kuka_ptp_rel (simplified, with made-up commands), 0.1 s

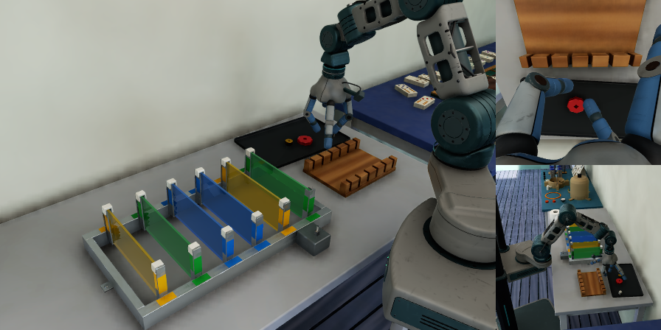R joints 69 -42 29 100 1 50 -52, 479 -345 94, 1 -2 -100, 91 40 0, 29, tips 0 -24 157, 124 0 138, 0 24 157, -124 0 138. Torso joints 585. Base. Camera 101 764 692, 42 -73 -54, -86 -51 2

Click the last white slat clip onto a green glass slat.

PTP_REL {A1 -0.55, A2 3.31, A3 3.38, A4 -4.66, A5 -0.41, A6 1.46, A7 -0.12}
GRIP(28.7)
